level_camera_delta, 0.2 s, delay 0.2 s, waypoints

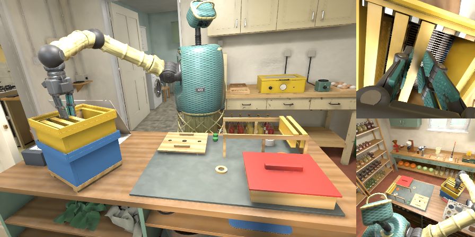R -485 226 789, 1 100 0, 58 -1 82, 19. Base. Camera 497, -2 34 94, 100 7 0

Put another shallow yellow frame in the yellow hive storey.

R500504500499499501505 B500500500
